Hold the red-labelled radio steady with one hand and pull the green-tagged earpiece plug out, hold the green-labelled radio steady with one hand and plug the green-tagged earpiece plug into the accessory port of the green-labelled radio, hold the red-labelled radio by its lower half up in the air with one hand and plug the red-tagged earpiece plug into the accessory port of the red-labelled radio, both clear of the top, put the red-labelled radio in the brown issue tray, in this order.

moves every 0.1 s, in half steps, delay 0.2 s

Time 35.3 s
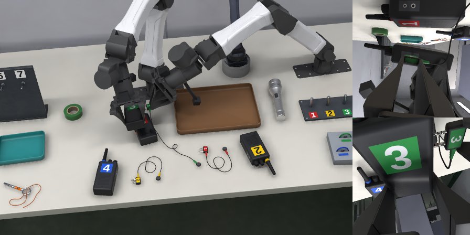C545 R454827569520587454598486516057 L463823586414547483513489402022

hold
hold
hold
R513496501500502494500 L489500499501498502500
R520496503502502487500 L479496500501496504500
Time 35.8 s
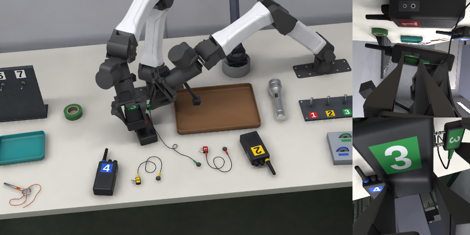C545 R454827569520587454598486517057 L463823586414548483513489402022

R536494509504504478500 L471490500500498508500
R554492516507506467500 L464484504499500511500
R576486524512510455500 L460476513497496518500
R597482535519512441500 L455468523496496524500
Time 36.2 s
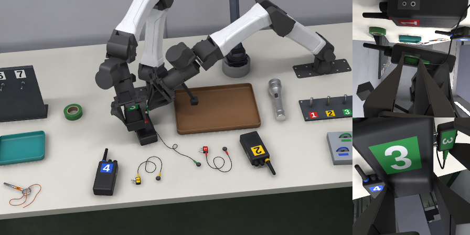C545 R454826568521586453598486517057 L461823586414548481516489402022

R609480540522516431500 L455462519496512524500
R616478544525520426500 L456458514498530521500
R619476545527520426500 L455458523499520525500
L451456533500500531500
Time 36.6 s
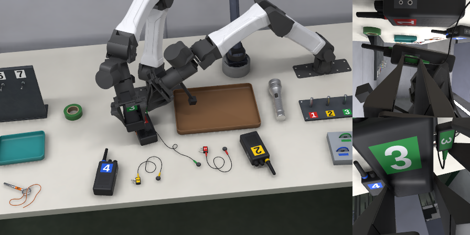C545 R455826568522585453597484518057 L460823585414548481515488402022

L454458528498506530500
R602478544525516433500 L457460518498522523500
R571486532517514451500 L470472513501522516500
R537492521511510474500 L486486508503510510500
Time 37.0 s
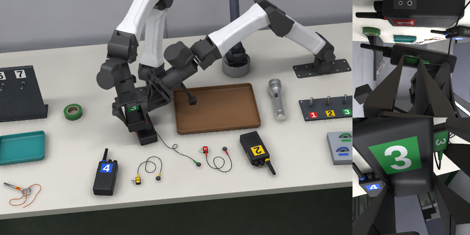C545 R455826568522586453597485518057 L460823585414547480517488402022

R505496509505504495500 L497498505503502503500
R480498504501500510500 L507508502506500498500
R489500505502500506500 L505508503
R505498505501500498500 L500504506502502499500
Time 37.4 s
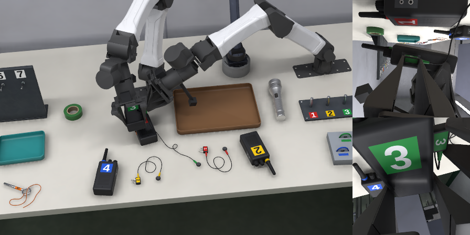C545 R453826568519587454598487517057 L460823585414547480517489402022

R509496504500500494500 L497502505
hold
hold
R509498502
hold
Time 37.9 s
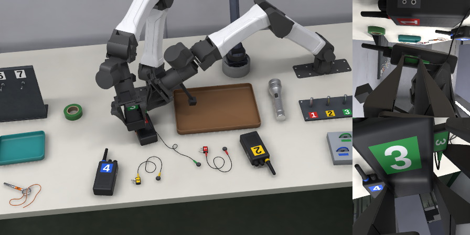C545 R454826569520587454598487517057 L460823585414547481516490402022

L501500502500502500512
L514490504
L527476507
L536458511
R502498499 L542446509500500500500
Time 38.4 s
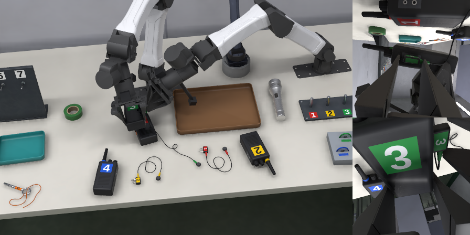C545 R454826569520587454598487517057 L463822586414548481516490402034

R485504490502502501500 L564448498500500494500
R463510479507502509500 L586458482504502486500
R432518472509504518500 L602490463506504477500
R407524472511504524500 L609524446510506470500
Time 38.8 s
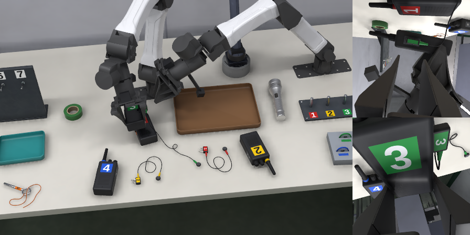C545 R452827568519587456598487516057 L471814586415549481516489402034

R404530506508502523500 L611546437511506466500
R417534544506500515500 L608546432511506466500
R445544555 L606546428512506468500
R466552543 L605548431512506468500
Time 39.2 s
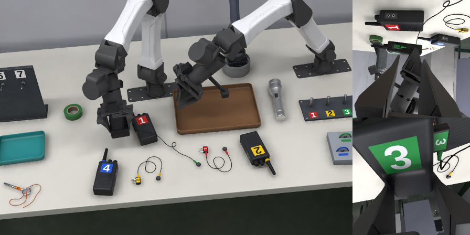C545 R437832567507592461599498514057 L491818575425565487511492401034

R485548521 L595552438511506472500
R494538508 L580556446510506476500
R500530500 L554556464508506483500
R501526498 L530552481
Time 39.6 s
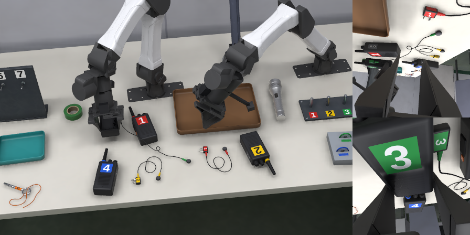C545 R431842575505593463599499513057 L511828561440580494506497400034

R501524496 L512534492503502495500
R501520496
R501514496
hold
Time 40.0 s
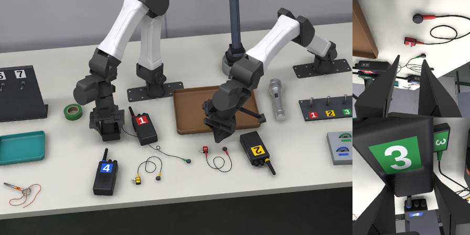C545 R431846575505593463599500514058 L515834558444583497505499400034

hold
R498496494498500501517
R500482494
R500468494
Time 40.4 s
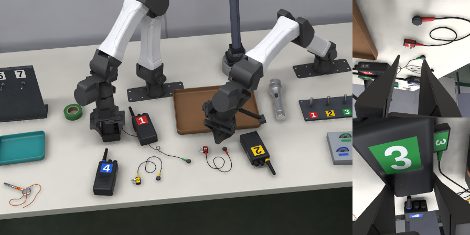C545 R431846575505593463599500514062 L515835558444583497505499400034

R502458493500500500500
R514450490509498502500
R529444485519496507500
R553460483537492512500
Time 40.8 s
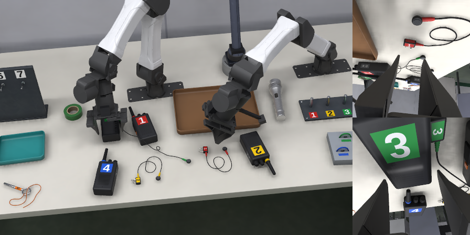C545 R431840574505593463599500514074 L515835558444583497505499400034

R577486484552490516500
R589500485561486518500
R590500487562486520500
R588498489561486518500
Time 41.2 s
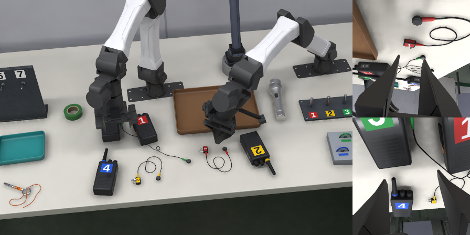C545 R445835570498600493598503522074 L515835558444583497505499400034

R581498492556486515500
R566498492544490510500
R547500491533492507500
R526500495518496505500
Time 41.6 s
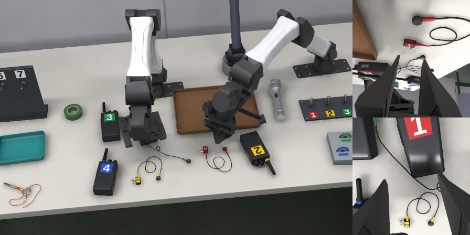C545 R460834568489596527595502532074 L515835558444583497505499400034

hold
hold
hold
R493504512491500498500 L488522501
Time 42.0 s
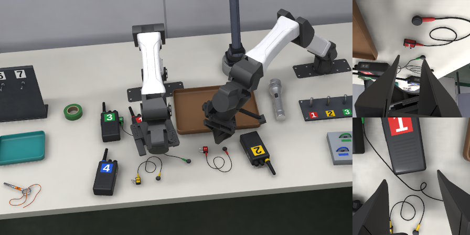C545 R463834567487593534594501534074 L515835558444583497505499400034

R487508527477502492500 L476540503499500498500
R481510543461500486500 L470546502499498498500
R479516552449500481500 L471542502
R481526551449500481500 L478534502
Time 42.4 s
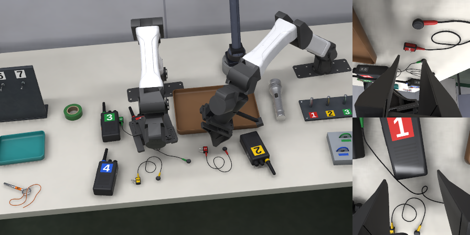C545 R461836573492598518594501533074 L511841559445583496505499400034

R484536540458500483500 L481526499499498498500
R496544514474500491500 L485522498
R506546486488500495500 L487520498
R517532458 L491514498500498500500
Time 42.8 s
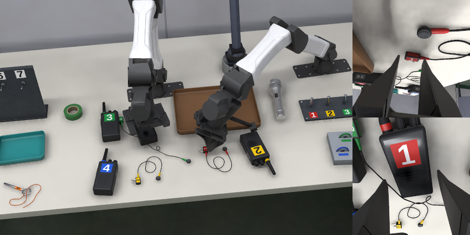C545 R459843578500600495595501532074 L508846559446584496506499400034

R522516444502500499500
R519504451514500504500
R512500470530500510500
R504498491547500518500
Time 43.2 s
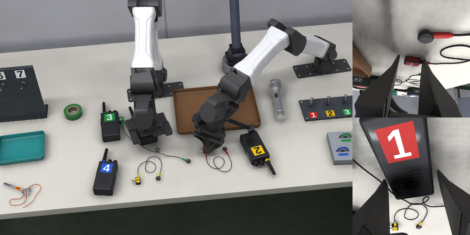C545 R461846570500600497595501533074 L507846559446584496506499400034

R499496502556500522500
R496494509558500523500
R494494510558500523500
R496494507547500518500
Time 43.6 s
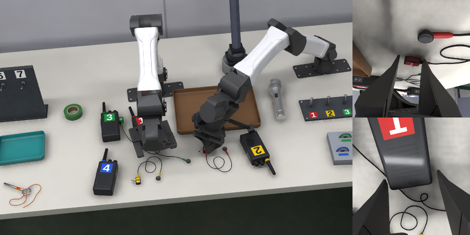C545 R462845570487593533594501533074 L507846559446584496506499400034

R497496505533500514500
R497498503519500507500
hold
hold
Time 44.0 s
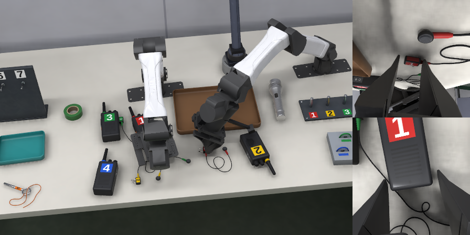C545 R461844570481584550594501534074 L507846559446584496506499400034

hold
R501498502501500502460 L498502499498500501466
R501498502501500502460
R499498502501500502460
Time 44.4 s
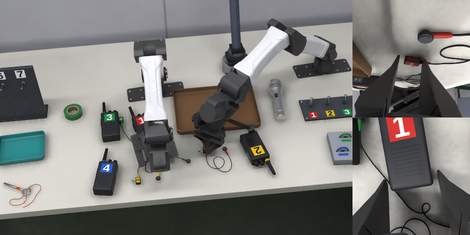C545 R461844570481584551594501534074 L507846559445584496506499400023

R498498501501500502460
R498498501501500502490
R498498501501500502490
R498498501501500502490
hold
R498488501496500501500 L498492501
R498470499489500497500 L497470503
R499450498479500493500 L498446507498500499500
